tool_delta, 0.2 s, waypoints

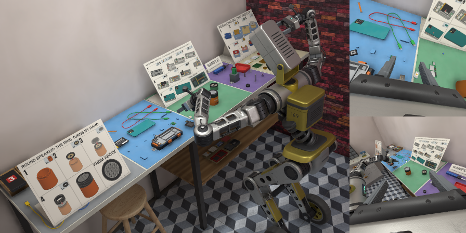R 485 761 1998, -93 34 -16, -17 0 99, 110. L -92 1035 1723, -58 62 52, 67 0 75, 62. Base. Camera 1125, -7 53 84, 99 13 0

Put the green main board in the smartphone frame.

R500500500 L500550512502499499500 B500500500
